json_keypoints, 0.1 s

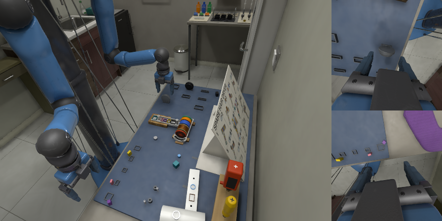R 290 -424 982, 0 0 -100, 0 -100 0, 94. L 341 202 929, 0 0 -100, -100 1 0, 74. Base. Camera 691 -586 1566, -31 67 -68, 93 35 -8
{"right": {"points": [289.7, -423.6, 1102.1, 289.7, -366.8, 981.9, 289.7, -480.8, 982.2]}, "left": {"points": [340.9, 202.4, 1048.9, 294.3, 202.8, 928.9, 387.8, 201.7, 929.0]}, "base": [0.0, 0.0, 0.000]}

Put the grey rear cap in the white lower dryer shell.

{"right": {"points": [290.0, -423.7, 1101.9, 289.9, -366.9, 981.8, 289.9, -480.9, 982.0]}, "left": {"points": [342.0, 202.5, 1026.7, 295.3, 202.9, 906.6, 388.9, 201.8, 906.8]}}
